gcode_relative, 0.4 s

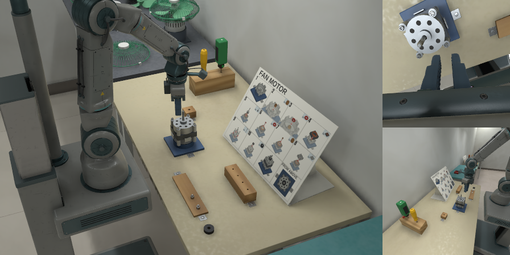R 359 111 184, 0 1 -100, -34 -94 -1, 15. Base. Camera -139 -1171 1112, 32 74 -59, 92 -40 -1

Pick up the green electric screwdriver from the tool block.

G91 G1 X-0.4 Y-0.1 Z9.9
